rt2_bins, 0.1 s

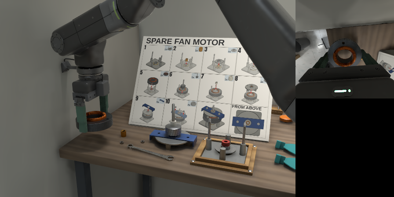R 259 606 69, 0 0 -100, 100 1 0, 99. Base. Camera -423 157 383, 88 37 -30, 38 -92 -2

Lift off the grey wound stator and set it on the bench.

0 128 128 117 128 128 128 48 128 128 128
